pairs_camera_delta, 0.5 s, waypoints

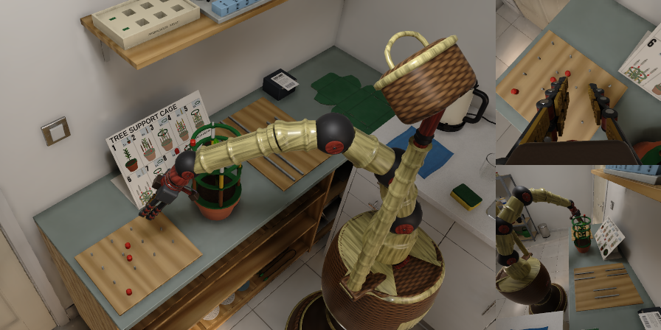R -321 142 1533, -55 51 66, 11 -74 67, 32. Camera 1463, 6 -66 -75

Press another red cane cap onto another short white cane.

position x=-60 y=+84 z=+53 rotation rx=-0.1 ry=-2.3 rz=-2.1
